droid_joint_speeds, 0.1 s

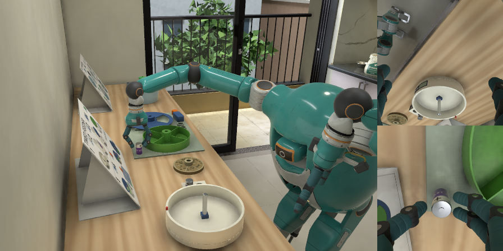R joints 106 87 -83 79 103 -83 -157, 553 -450 55, 0 0 -100, -99 13 0, 34, tips 0 -26 146, 12 25 147, -12 25 147. L joints 148 110 -94 123 -59 91 73, 383 308 223, 11 -20 -97, 89 46 1, 126, tips 0 75 145, 12 -74 147, -12 -74 147. Torso joints 384. Base. Camera 948 767 675, -43 -82 -39, -89 46 1

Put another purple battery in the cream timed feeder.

[0.00, 0.00, 0.00, 0.00, 0.00, 0.00, 0.00, 0.81, 0.000, 0.000, 0.000, 0.000, -0.010, 0.000, 0.000, -0.010, 0.000, 0.00, 0.00, 0.00, 0.00, 0.00, 0.00, 0.00, 0.00, 0.000, 0.000, 0.000, 0.000, 0.000, 0.000, 0.000, 0.000, 0.000, 0.000, 0.000, 0.000, 0.00]
